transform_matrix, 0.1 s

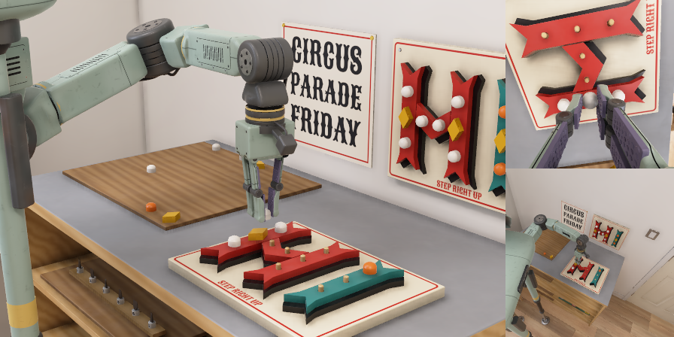R 366 -445 104, 0 1 -100, -79 61 1, 19. Base. Camera -750 -964 556, 86 42 -30, 43 -90 -1
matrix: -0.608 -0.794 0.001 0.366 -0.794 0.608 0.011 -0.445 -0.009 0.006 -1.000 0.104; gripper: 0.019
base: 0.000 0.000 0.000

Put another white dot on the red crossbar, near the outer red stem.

matrix: -0.606 -0.796 0.002 0.360 -0.796 0.606 0.001 -0.461 -0.002 -0.001 -1.000 0.098; gripper: 0.010
